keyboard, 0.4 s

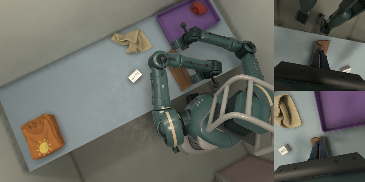R 235 1179 431, -32 95 2, 85 29 43, 5. L 344 1178 222, -27 96 -13, -85 -30 -43, 5. Base. Camera 2061, 0 99 13, 100 0 0

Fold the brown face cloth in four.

R> d28 f32 w15 k2 j4 L> d29 f32 w14 k2 j4
